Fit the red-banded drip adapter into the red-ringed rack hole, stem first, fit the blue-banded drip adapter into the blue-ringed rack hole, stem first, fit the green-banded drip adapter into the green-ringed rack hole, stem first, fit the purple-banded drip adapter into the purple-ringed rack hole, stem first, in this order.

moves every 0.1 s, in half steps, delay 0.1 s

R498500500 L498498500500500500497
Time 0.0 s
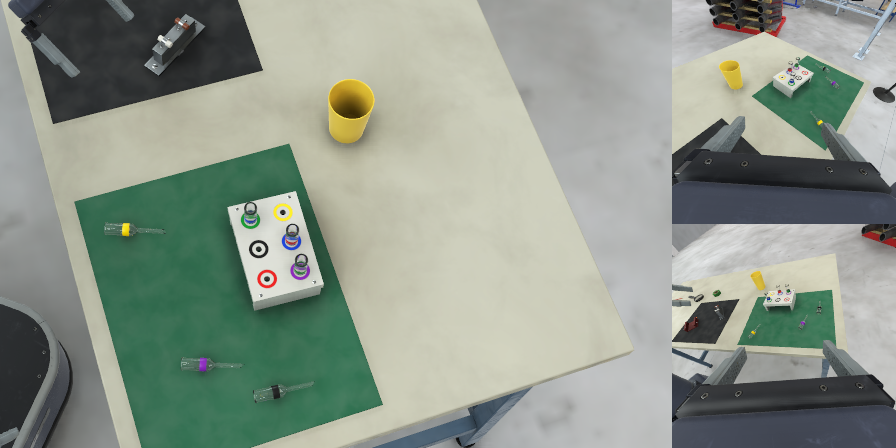C567 R418832325564556552552518417110e312762296 L440846455567557452442500418110e366759437

L505502495
L517506485502500502489
L536514469503500505500
L557520453505498507491
R500498500 L570526443507498509500
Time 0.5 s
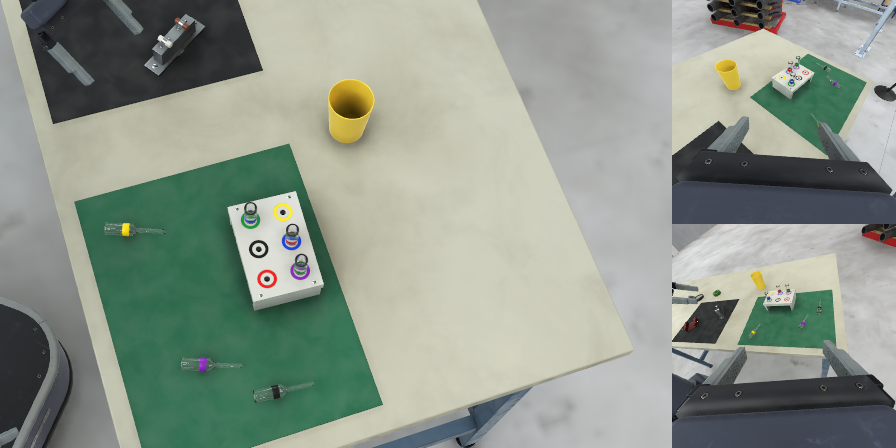C567 R418832325564556552552518417110e312762296 L447849449565561454442499418090e367759439

L573528439508498512492
L577528438508498512500
L577526438509498510491
L575528440507498509500
L575526440507496509491
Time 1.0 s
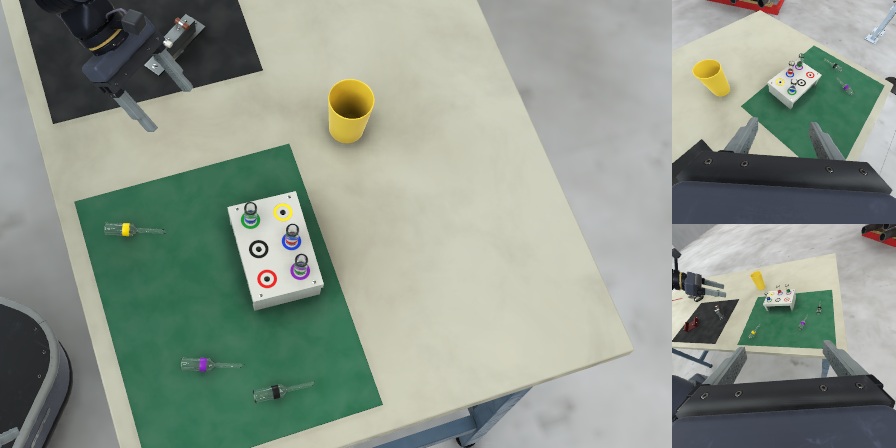C567 R418832325564556552552518417110e312762296 L468857432558570459443499418073e376764448

L575526440509496510500
L575526438509498510492
L575526438507498509500
L575526440507498509491
L575528440509498510500
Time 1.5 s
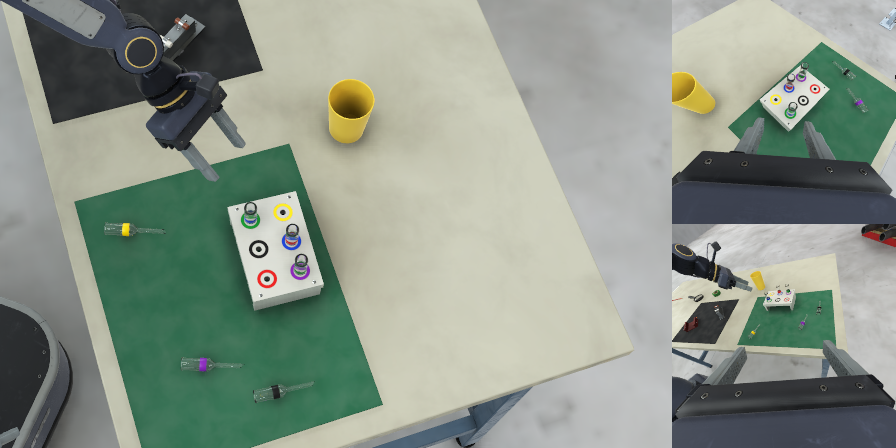C567 R418832325564556552552518417110e312762296 L490865415552578465445499416047e398771447

L575528440509498510492
L573526439507498509500
L570526443507496509497
L559520453507498507500
L538512468506498503500
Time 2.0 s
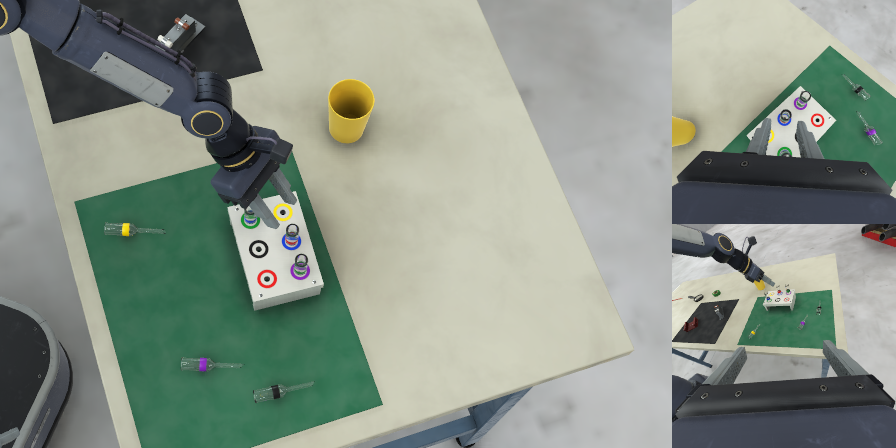C567 R419832325564556552552518417110e312762296 L509873400545585471447499415036e418780430

L519506483
L505502495500500500500
hold
L500498502
hold
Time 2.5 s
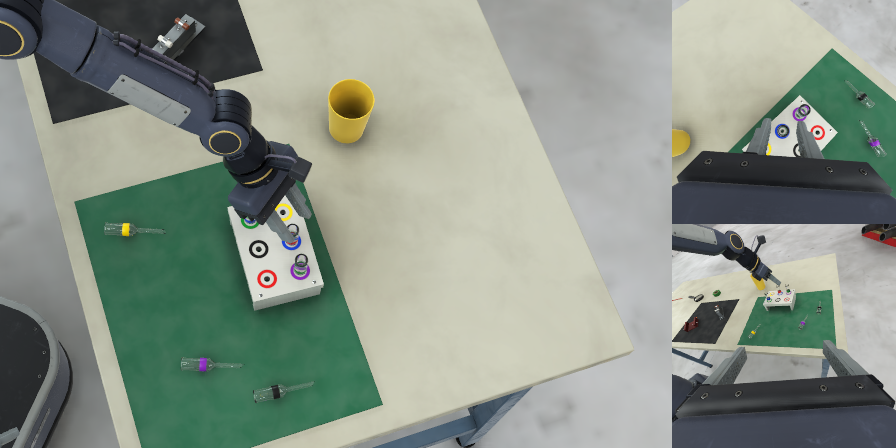C567 R418832325564556552552518417110e312762296 L512874398545585472447500415036e421782427

L498498500
hold
hold
L496496501
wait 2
L498498500
hold
L498502500
L498522500
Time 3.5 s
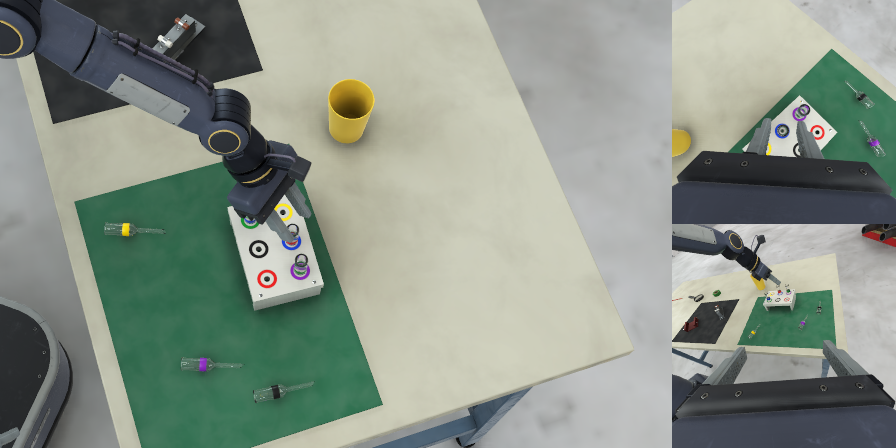C567 R418832325564556552552518417110e312762296 L512873398545585472447500415036e420781427

L500540498
L500548498
L498546500500500500479
L496530501
L496516501
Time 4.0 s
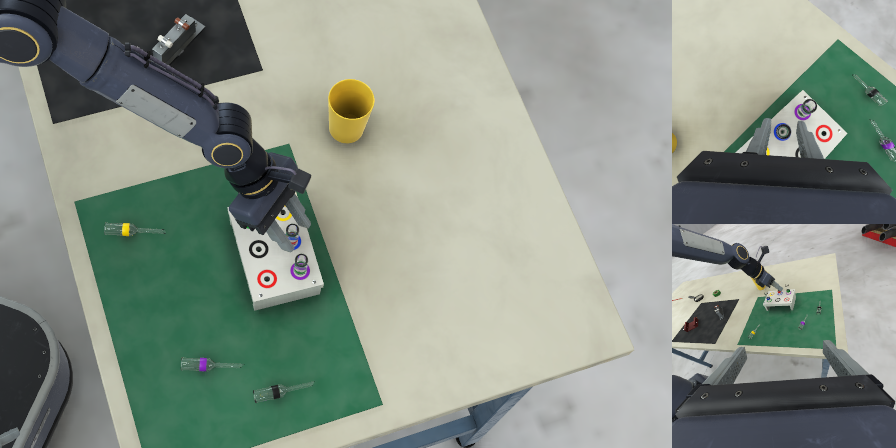C567 R418832325564556552552518417110e312762296 L512884397544585472447500415036e425787427

hold
L498502500
hold
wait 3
L498484500e495496505
L498464500
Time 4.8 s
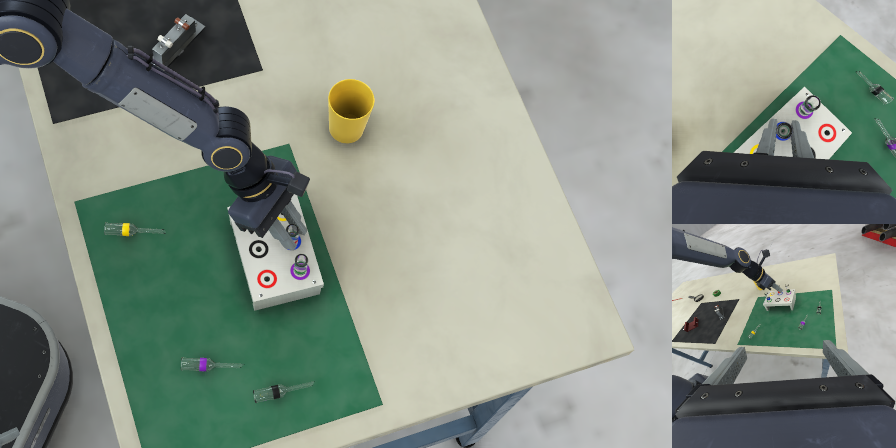C567 R418832325564556552552518417110e312762296 L512885397544585472447500415019e425787428

L500434500
L495420495
L485430479
L473454457
L462478437
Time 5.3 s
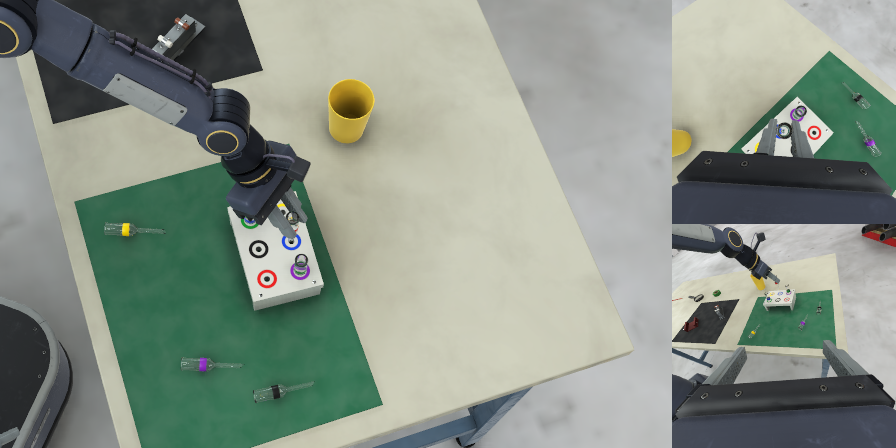C567 R418832325564556552552518417110e312762296 L510869394545585472447500415019e417778425

L459496430
L470508450
L486514477
L493512495
hold
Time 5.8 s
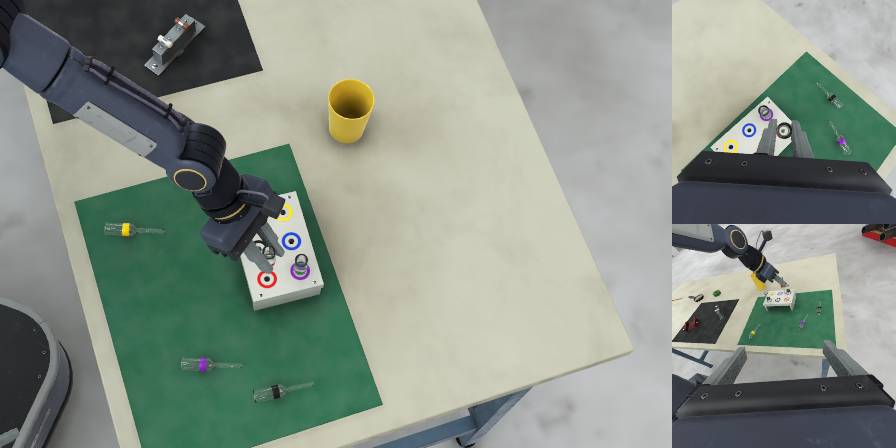C567 R418832325564556552552518417110e312762296 L503870382544585472447500415019e415776419

hold
hold
L500508500
L500516500
L498518500498500500500
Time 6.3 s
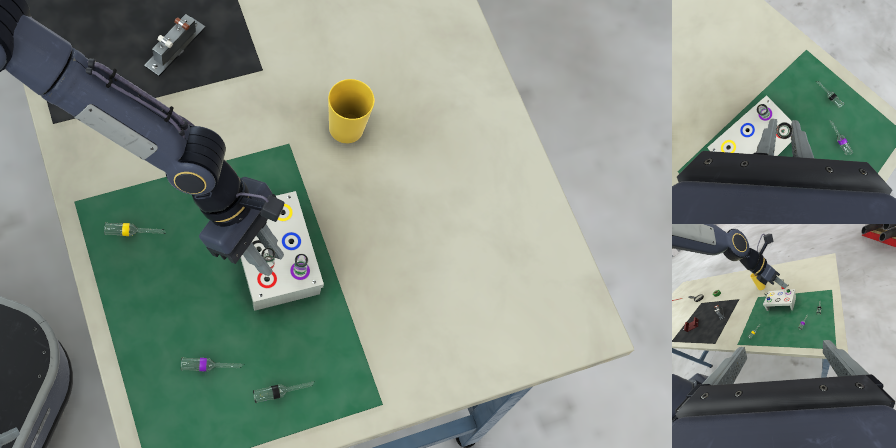C567 R418832325564556552552518417110e312762296 L503872382544585472447500415019e416777418

L498514500
L498512500
L498510500
hold
L498500502
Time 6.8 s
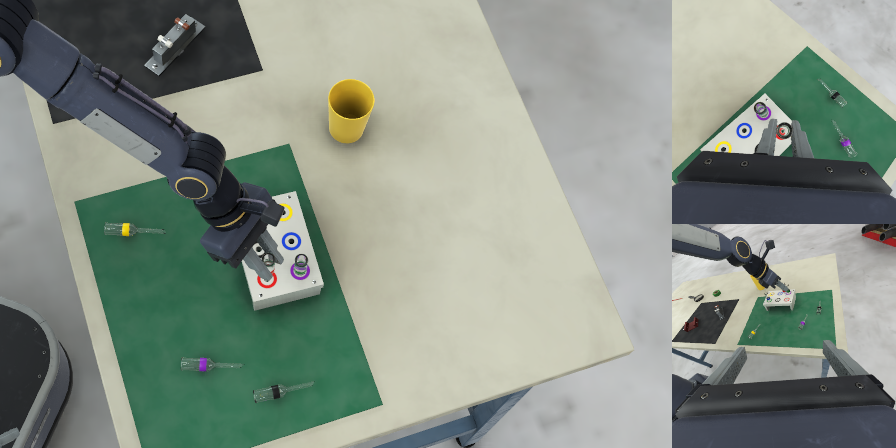C567 R418832325564556552552518417110e312762296 L503875382544585472447499415019e418778419

hold
hold
L498514502500500498500
L498532502
L498542500
L500538500500500500513
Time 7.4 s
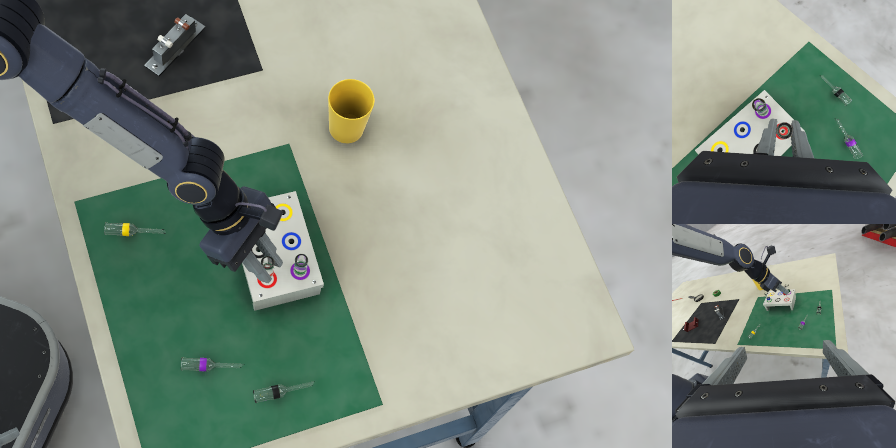C567 R418832325564556552552518417110e312762296 L503881382545585472447500415019e420781419

L498528500
L498514502
L498504502
hold
hold
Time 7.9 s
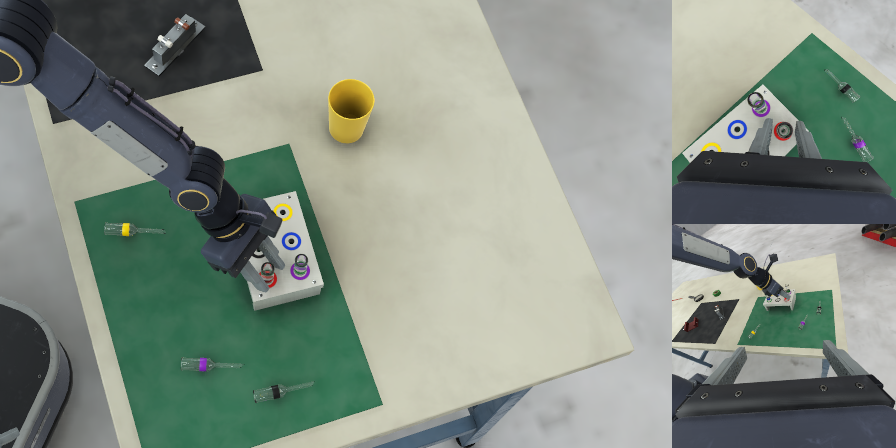C567 R418832325564556552552518417110e312762296 L503886382545585472447500415032e422783418

L498498500
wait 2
L498484500
L498466502
L497440506500498500500e472474508
L493426515e463466512
